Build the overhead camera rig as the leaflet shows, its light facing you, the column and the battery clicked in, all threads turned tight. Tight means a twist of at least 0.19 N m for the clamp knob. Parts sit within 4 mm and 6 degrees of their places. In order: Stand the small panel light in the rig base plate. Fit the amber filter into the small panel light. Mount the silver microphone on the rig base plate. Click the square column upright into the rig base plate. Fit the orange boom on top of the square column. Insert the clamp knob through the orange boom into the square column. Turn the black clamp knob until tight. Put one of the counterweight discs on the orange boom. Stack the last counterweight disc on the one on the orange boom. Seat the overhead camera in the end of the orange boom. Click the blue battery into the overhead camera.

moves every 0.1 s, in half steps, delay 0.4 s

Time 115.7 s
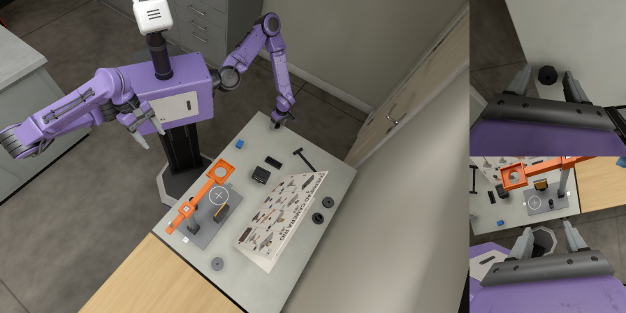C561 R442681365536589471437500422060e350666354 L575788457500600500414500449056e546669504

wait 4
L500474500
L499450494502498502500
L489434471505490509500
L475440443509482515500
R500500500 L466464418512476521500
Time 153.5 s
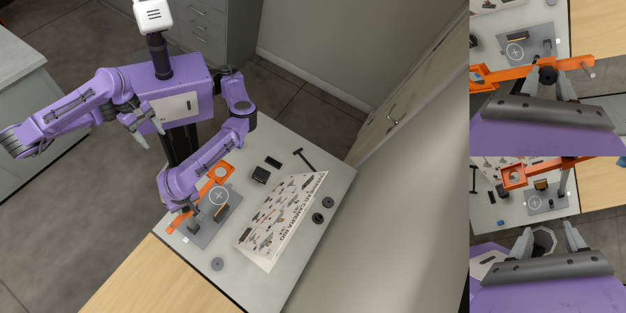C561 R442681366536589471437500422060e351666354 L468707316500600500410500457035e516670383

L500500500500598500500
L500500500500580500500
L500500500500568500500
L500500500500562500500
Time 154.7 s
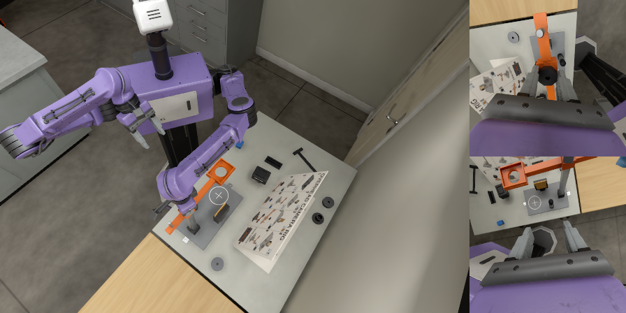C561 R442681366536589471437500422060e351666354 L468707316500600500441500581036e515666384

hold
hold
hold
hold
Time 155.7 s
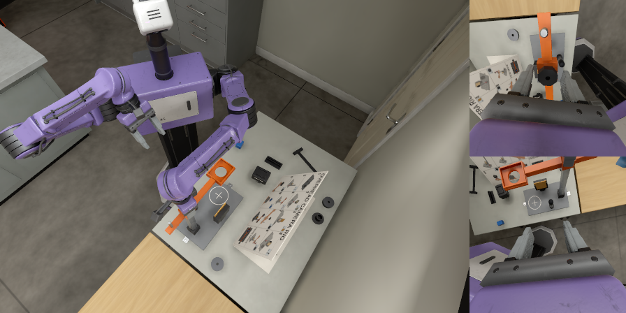C561 R442681366536589471437500422060e351666354 L468707315500600500438500578054e515666384

L584502530484464504500
L597518535484460504500
L605518540484458504500
L608510543484458504500
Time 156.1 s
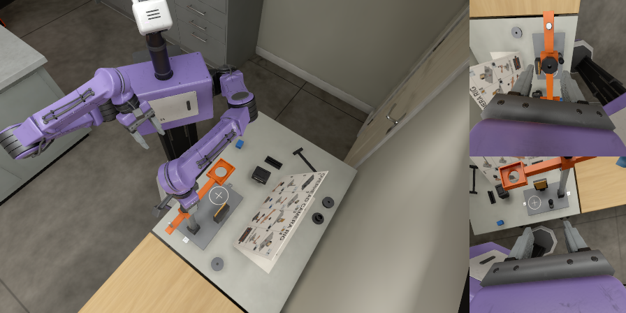C561 R442681365536589471437500422060e351666354 L471697317499600498434501575054e517661387

L610506545484460504500
L612502545484460504500
L616502545485460505500
L620502546485460505500e578532588
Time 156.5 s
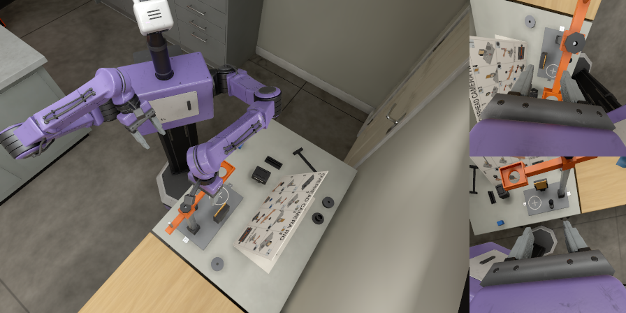C561 R442681365536589471437500422060e351666354 L488699323499599487417507556054e539663395

L620502546485460505500e570536591
L618502545484460504500
L614504545484460504500
L610506543484460502500
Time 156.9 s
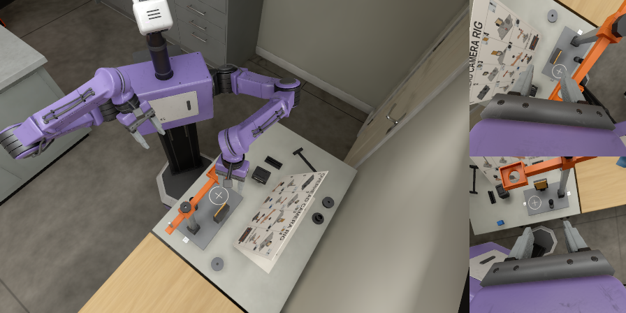C561 R442681366536589471437500422060e350666354 L509699332501597475405509531054e558668410

L608510543486458503500
L605514540485458505500
L599518538485460505500
L585522532486466503500
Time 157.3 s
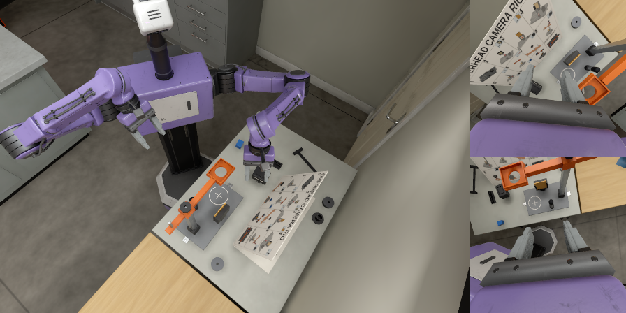C561 R442681366536589471437500422060e351666354 L531700340505594465400507505054e569674428

L568522527488472503500
L546518519492478501500
L527512511496484502500
L514506503498492500500
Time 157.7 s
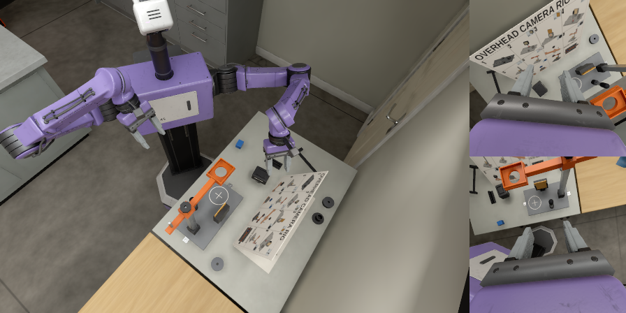C561 R442681366536589471437500422060e351666354 L551702348513590458402503478054e574681444

hold
hold
hold
hold
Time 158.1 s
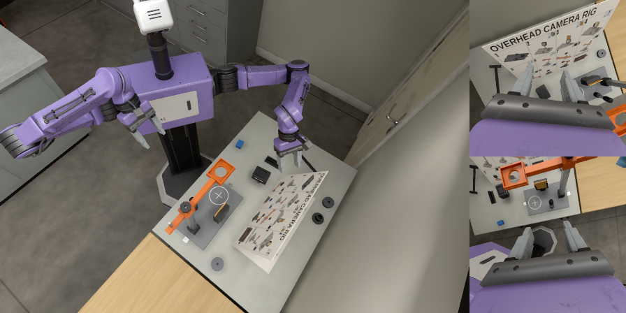C561 R442681366536589471437500422060e351666354 L561706352518587455407500463054e575685453

R500510500e500510500 L500510500e500514500
R500526500e500526500 L500526500e500530500
R500544500e500544500 L500546500e500546500
R500556500e498552500 L500554500e500552502
R500558500e498554500 L500558500e500552502
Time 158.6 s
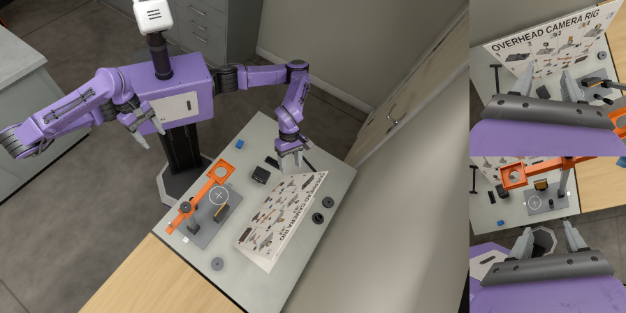C561 R442681366536589471437500422060e351666354 L561706352519587454407500462054e575685453

R500554500e498552500 L500552500e500550502
R500540500e502546500 L498540500e500548498
R500522500
R500506500 L500506500
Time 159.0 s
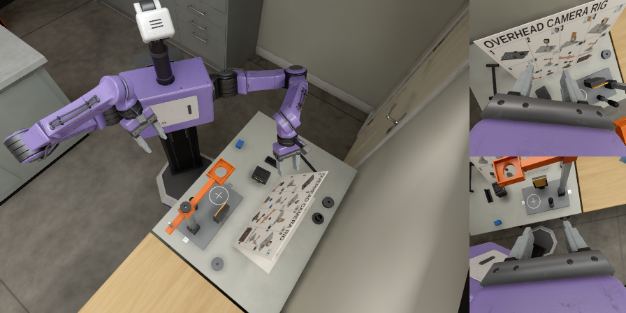C561 R442690366536589471437500422060e350673354 L561715352519587455407500462054e575692453

hold
L500502502
hold
hold
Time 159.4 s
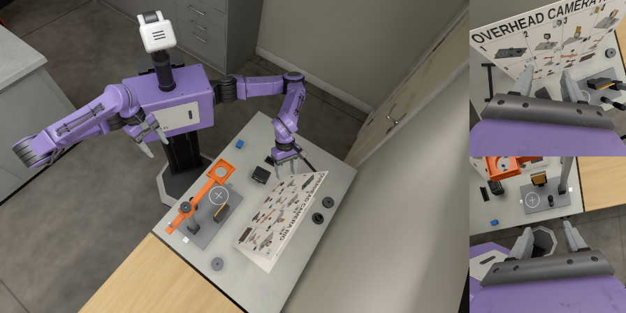C561 R442696365536589471437500422060e351681354 L561721352519587455407500462054e575701453

L515506515500500502525
L533512535499498506500
L557522560499498508500
L571530573499496510500
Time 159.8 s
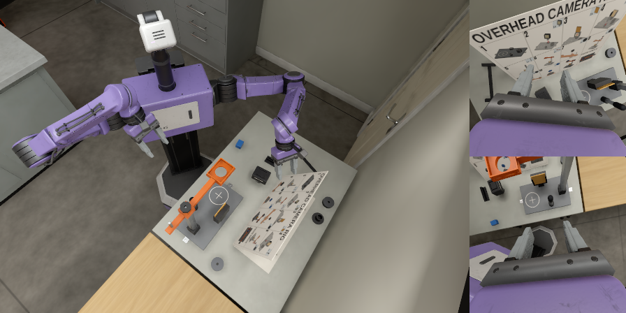C561 R442696366536589471437500422060e351681354 L561721352519587455407500462054e575701453

L581536580499496510500
L583540576501496510500
L584546570501498508500
L584552564501498506500
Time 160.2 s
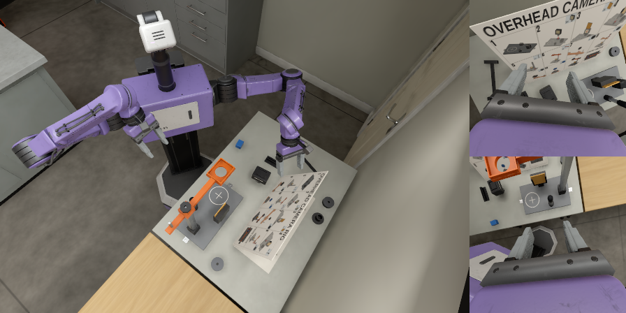C561 R442696365536589471437500422060e351681354 L568724360516587454408497461079e575704460

L587560557504498504500
L588568547
L588576528504500500500
L585582510502502498500
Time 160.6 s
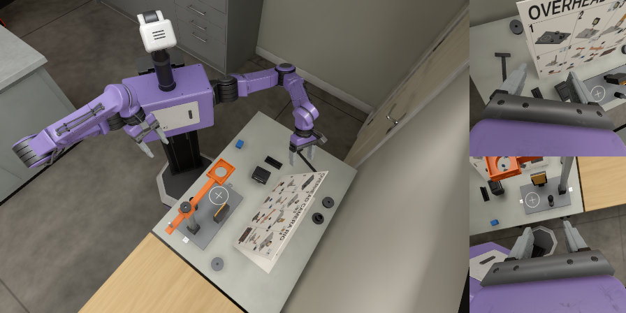C561 R442696366536589471437500422060e351681354 L584732374512588454409491460079e571710476

L580584486501502494500
L576582463499502492500
L568578442495500489500
L561574428493500487500
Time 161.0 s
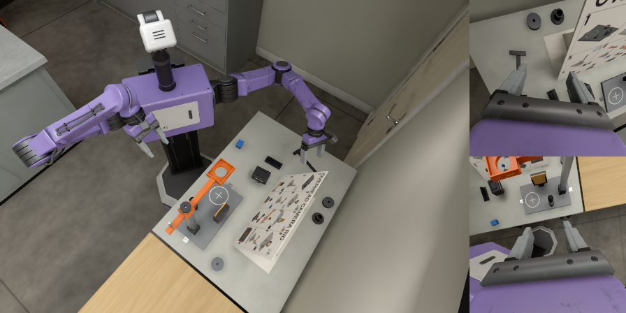C561 R442696366536589471437500422060e351681354 L600745382510589456409490459079e568714483

L554566415491500487500
L549558408489500487500
L539546411489500489500
L527538424489500489500
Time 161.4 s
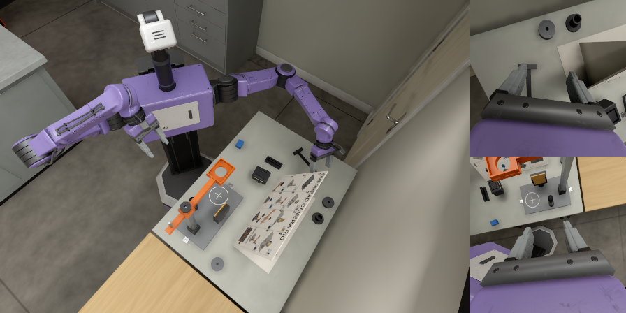C561 R442696366536589471437500422060e351681354 L614760375513588455408494460079e571713477

L517524443491500491500
L512516461
L504506478496500498500
hold
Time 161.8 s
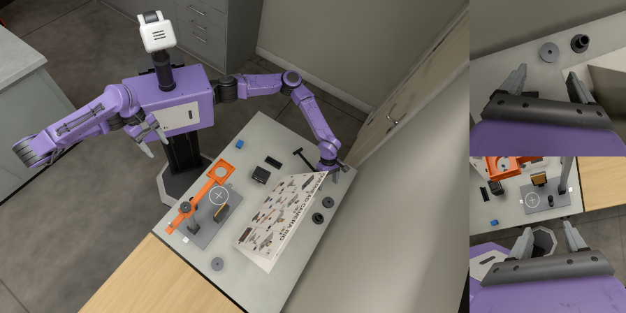C561 R442696366536589471437500422060e351681354 L623771359519585450408498461079e575709462

hold
hold
hold
hold
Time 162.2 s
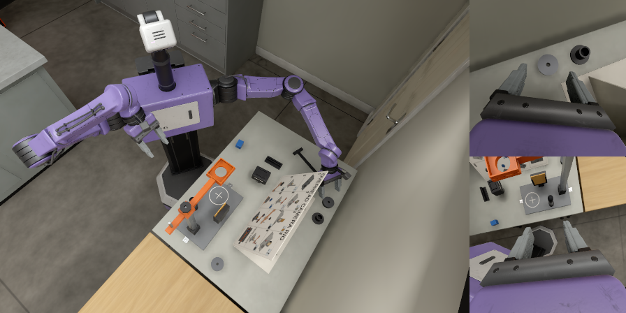C561 R442696366536589471437500422060e351681354 L625774353522582447408500461079e576709454

hold
L503512490
Re502500500 L508526481e501510472
L511542471
L513548467
L511546467
L509538473
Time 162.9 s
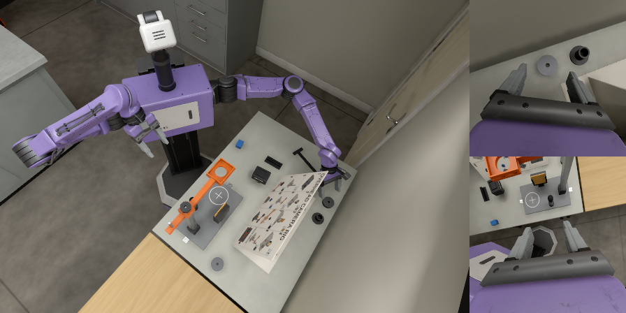C561 R442696366536589471437500422060e351681354 L625774352522582447408500461079e576709454

L506528480
L505518488
hold
hold
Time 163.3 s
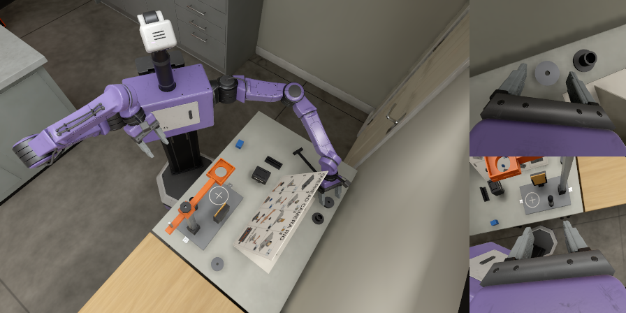C561 R442696365536589471437500422060e351681354 L627783346522582447408499461079e576711445

hold
L500500500500500500460
L500500500500500500460
L500500500500500500460
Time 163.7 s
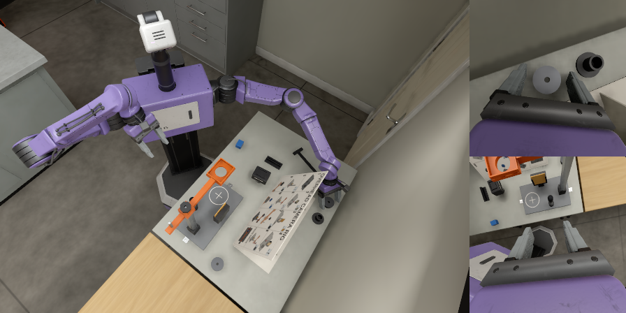C561 R442696366536589471437500422060e351681354 L629787344522582447408500461079e575713440

L500500500500500500460
L500500500500500500490
L498500500500500500490
L498500500500500500490
hold
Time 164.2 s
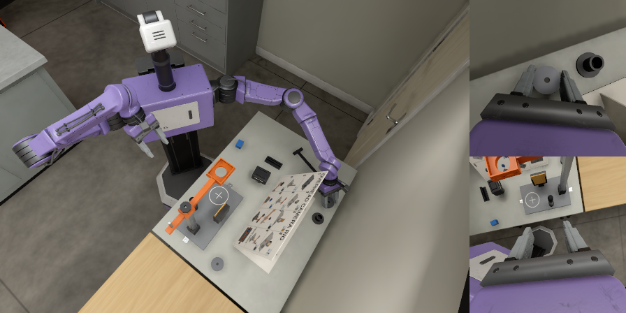C561 R442696366536589471437500422060e351681354 L629787344522582447408500461050e575713440

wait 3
L500474500
L500444500
L501406506500502502500
L498384516500502504500
L498372526499506508500
L499372534497508510500
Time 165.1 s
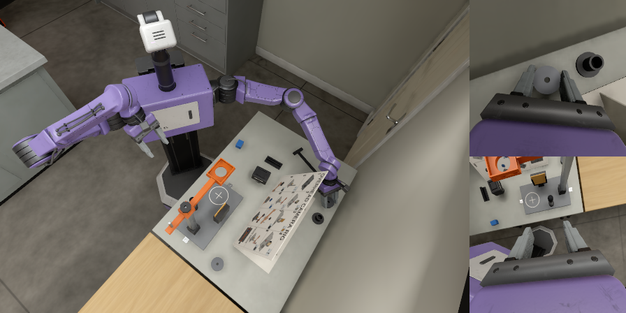C561 R442696366536589471437500422060e351681354 L628786344522582447408500461050e575713440

L500374540497508512500
L500374540499508512500
L498374540499508514500
L492372537499510514500
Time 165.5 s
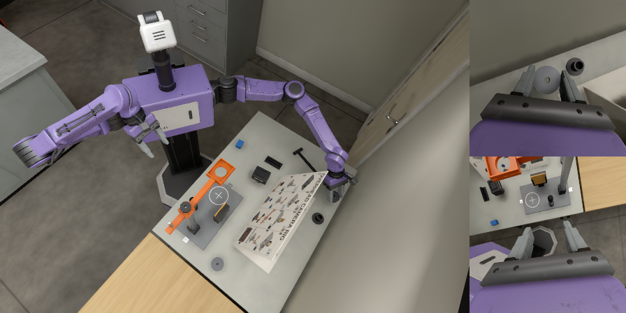C561 R442696366536589471437500422060e351681354 L628767346519582447407498462050e576707447

L477376532499510512500
L457380526499512510500
L432390514497512506500
L411402504498512504500
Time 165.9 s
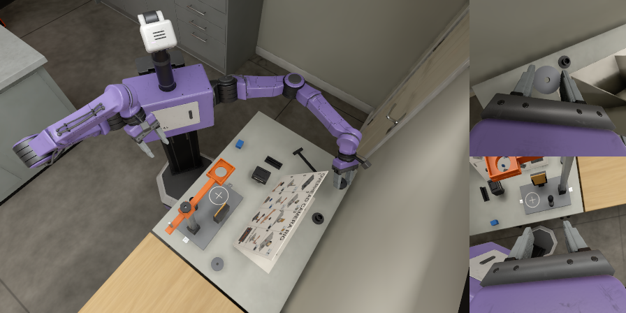C561 R443696366536589471437500422060e351681354 L628744353510583445406490467050e576704453

L394418494498512502500
L387430487498512502500
L381442481498510500500
L378452476498510500500
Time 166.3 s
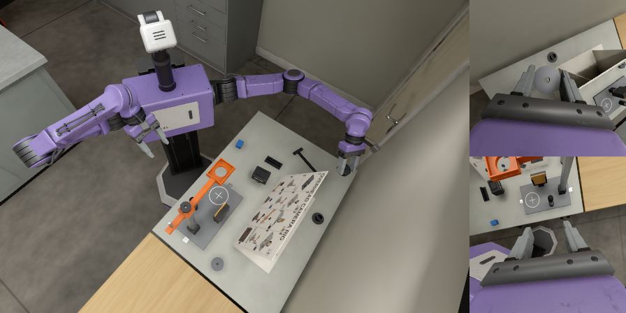C561 R443696366536589471437500422060e351681354 L622723358501583444405484474050e575700456

L374460474498510498500
L372466472498510498500
L372472472498510496500
L374476470496510496500
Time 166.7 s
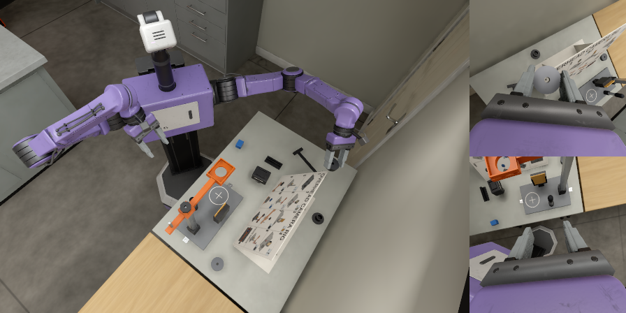C561 R442696366536589471437500422060e351681354 L602709356497582443403483481050e575699458

L374480468496510496500e499484470
L374482468496508496500
L373486466498508496500
L373486466499508494500
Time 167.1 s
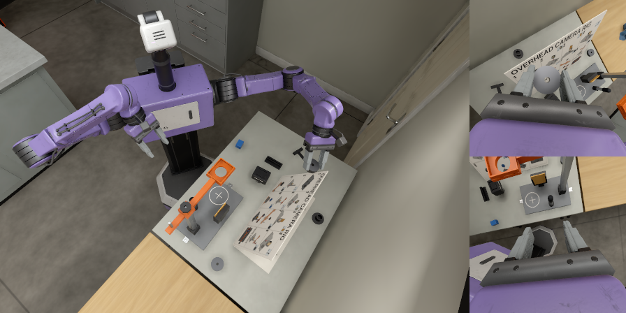C561 R442696366536589471437500422060e351681354 L579703351495582442402485486050e574697457

L375488464499508494500
L375488464497508494500
L375488464497508494500
L375488464497510494500
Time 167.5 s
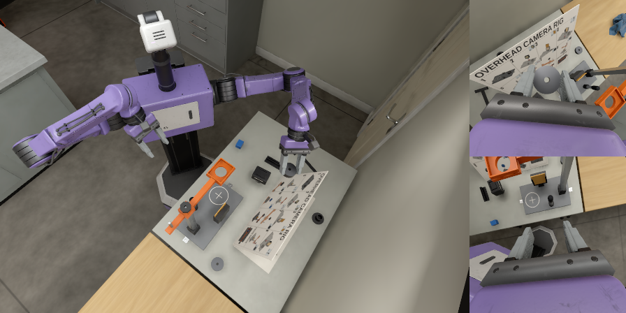C561 R442696366536589471437500422060e351681354 L556700345495581441401488492050e574693451

L377488462498510496500
L377488460498510496500
L377488460496510496500
L377488460497510494500
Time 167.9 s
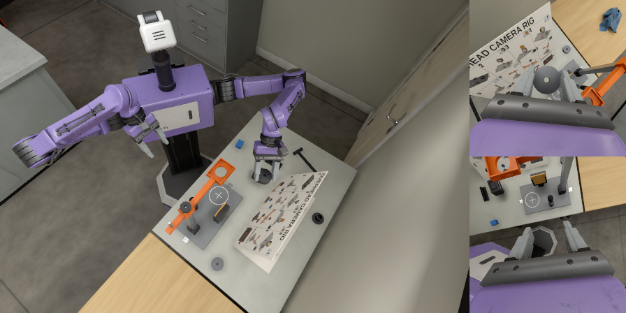C561 R442696366536589471437500422060e351681354 L532698337496580441400492497050e571685439

L377486458497510494500
L378486456498510496500
L378484452498512496500
L380484450498514496500
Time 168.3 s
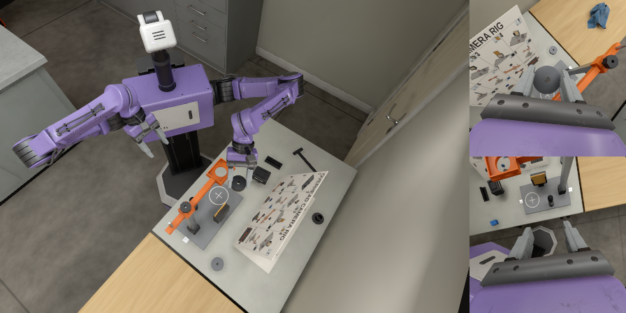C561 R442696365535589471437500422060e351681354 L509696330495580440400496503050e563676425

L383480445498516496500
L387478439498520498500
L401474426500526500500
L415474418502532500500
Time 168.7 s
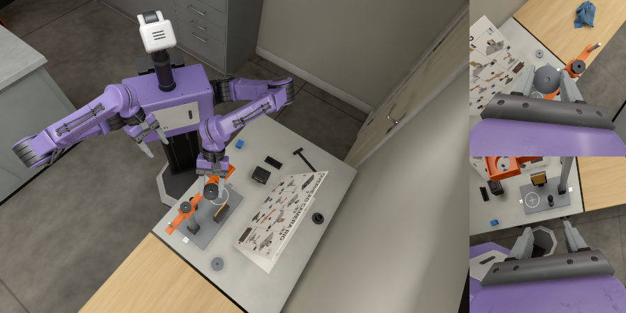C561 R442696366535589471437500422060e351681354 L487694322494580440400499510050e549669411

L439494424504530502500
L460518440502522502500
L481532464500512502500
L495528485
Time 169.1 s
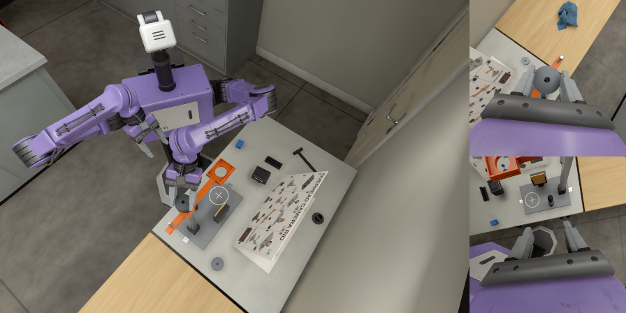C561 R442696366536589471437500422060e351681354 L465691310488580442403501522050e531667398

L504516498500502500500
hold
L502500500
hold
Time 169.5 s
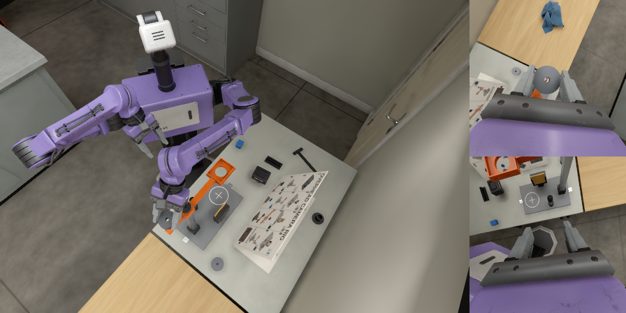C561 R442697365536589471437500422060e351681354 L456693298479582446407500537050e520672390

hold
hold
hold
hold
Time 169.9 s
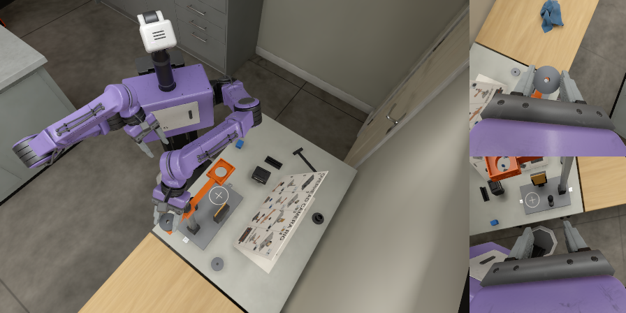C561 R442696366536589471437500422060e351681354 L456695298478582447407500538050e520673390

hold
L500498502498500500500
L502500504
L501500506498500500500
L501500506498500500500
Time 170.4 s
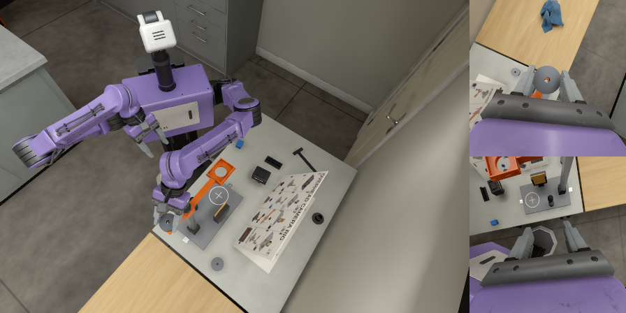C561 R442696366536589471437500422060e351681354 L456695298478582447407500538050e520673390

L502502504
L502506502
L502510500
L500510500
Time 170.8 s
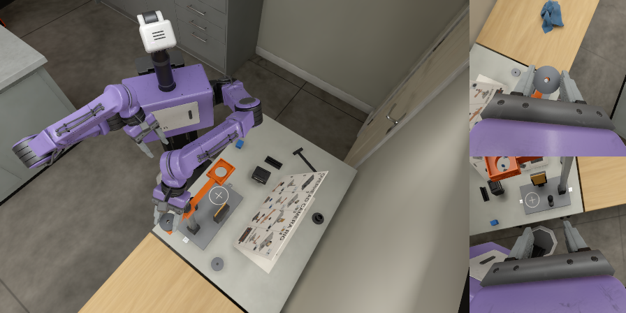C561 R442696365536589471437500422060e351681354 L456696298478581446407500538050e521673390

L500510502
L500510502
L500512502
L500512500
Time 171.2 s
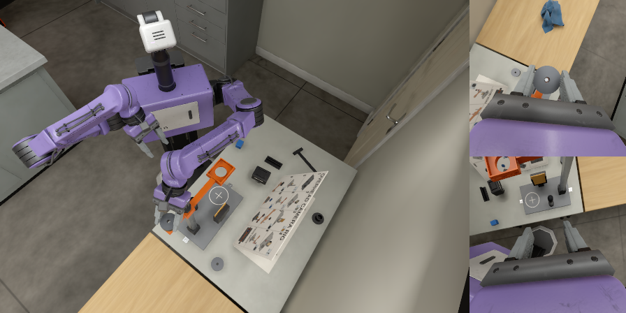C561 R442696365536589471437500422060e351681354 L457697299478581445407501538050e522673390

L500512500
L500510500
L500510502
L500510502
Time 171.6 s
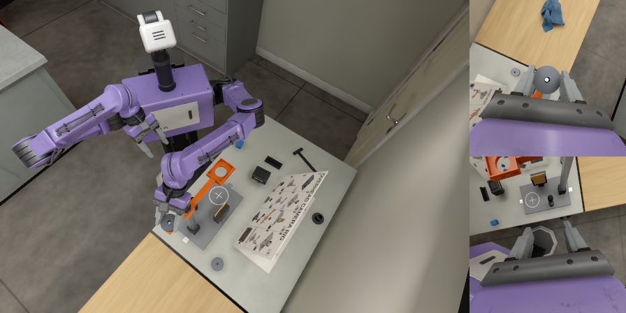C561 R442696366536589471437500422060e351681354 L456700299478581445407501538050e523674390

L500510502
L502510500
L502510502
L500512502
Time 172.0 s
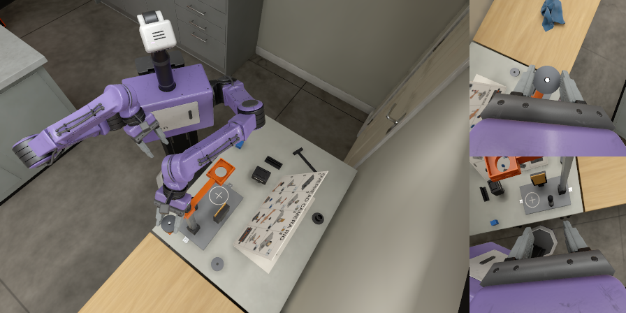C561 R442696365536589471437500422060e351681354 L456702299478581445407501538050e524675389

L500512502
L500510500
L500510500
L500510500
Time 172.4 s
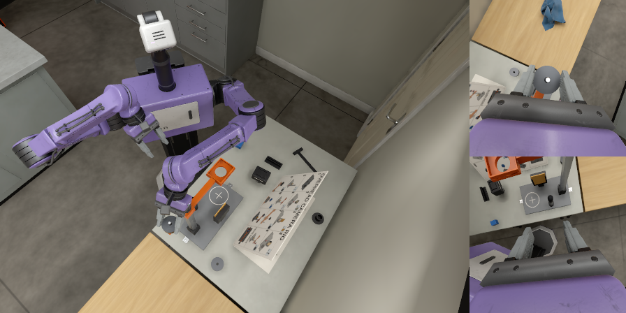C561 R442696365536589471437500422060e351681354 L457704299478581445407501538050e524676389

L500510502
L502510502
L502508502
hold
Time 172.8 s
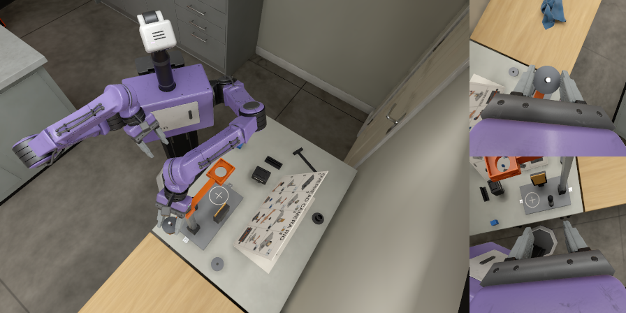C561 R442696365536589471437500422060e351681354 L456707298478581445407501538050e525677389

hold
L500502500500500498525
hold
L500500500500500500500
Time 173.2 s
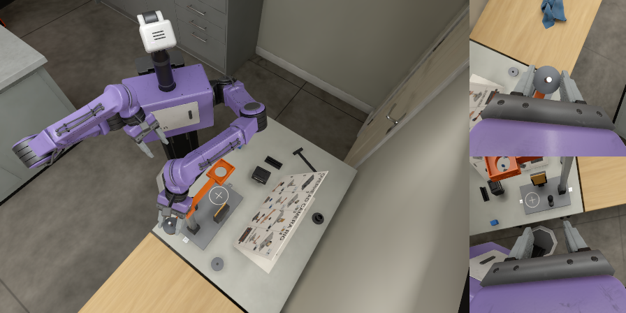C561 R442696366536589471437500422060e351681354 L457709299478581445407501538050e526678389

L500500500
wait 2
L505480513
L511460527
L524432539496500498500
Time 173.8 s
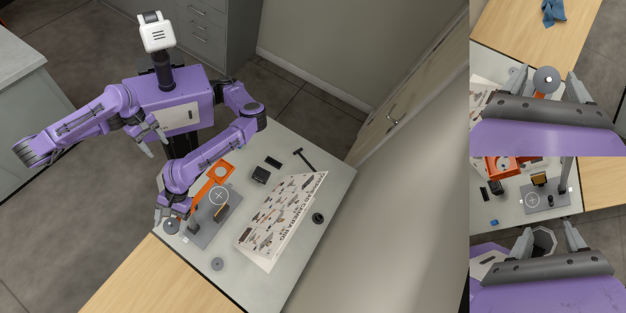C561 R442696366536589471437500422060e351681354 L457709298479581445407501538075e525678389

L539422536492500497500
L558438498484502494500
L575474453477504492500
L585518432479506492500
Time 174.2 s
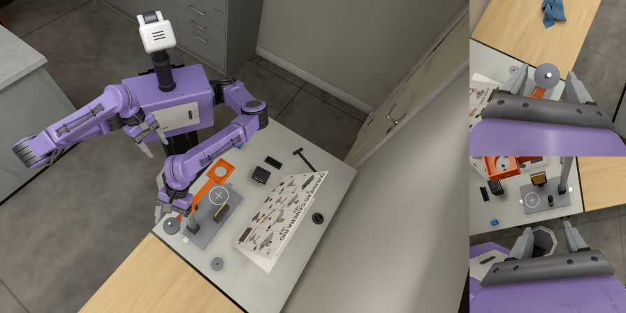C561 R442696365536589471437500422060e351681354 L458704301479581445407501538075e527676390

L588548438484508498505
L584570466495508506500
L577584491503510510500
L570594507511510513500
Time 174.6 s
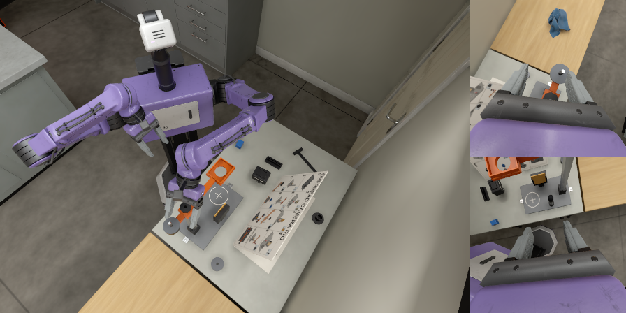C561 R442696366536589471437500422060e351681354 L469695300481575437408509539075e533673395

L559602510515512513500
L548608503515512509500
L539614494513512507500
L530616485510510503500
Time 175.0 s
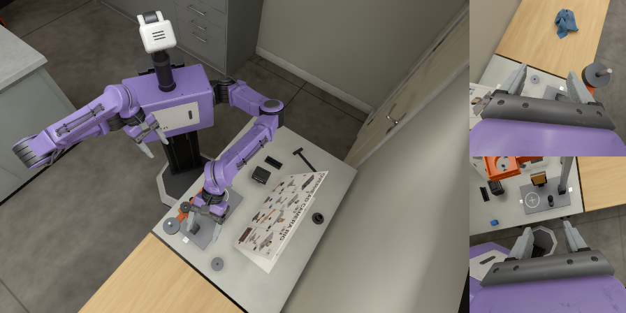C561 R442696365536589471437500422060e351681354 L483706293476573436410508543080e544682396

L522616478508510499500
L515614471506510497500
L509616467507510495500
L506616462505508494500
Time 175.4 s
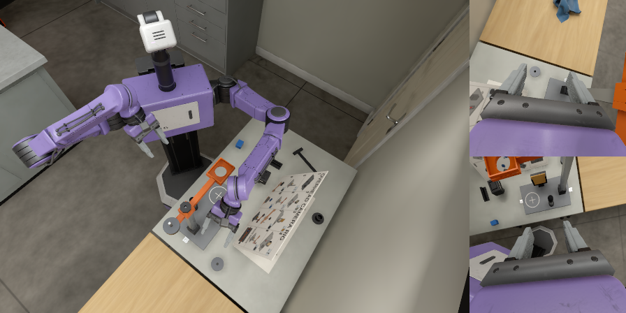C561 R442696366536589471437500422060e351681354 L493729294465576445414497551080e551694398

L504610462503508492500
L501596464501506492500
L501578470501506492500
L500556478
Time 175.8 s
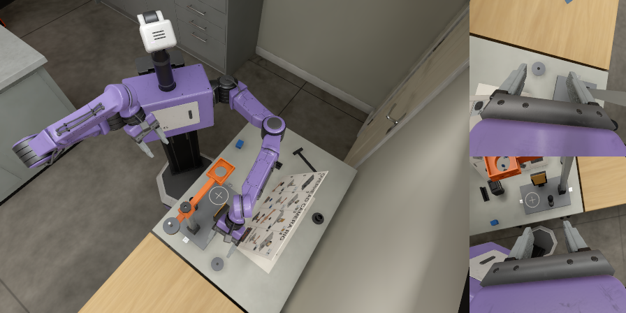C561 R442696366536589471437500422060e351681354 L496748289463579451417496555080e549704394

L499536486
L499518492498500498500
hold
hold
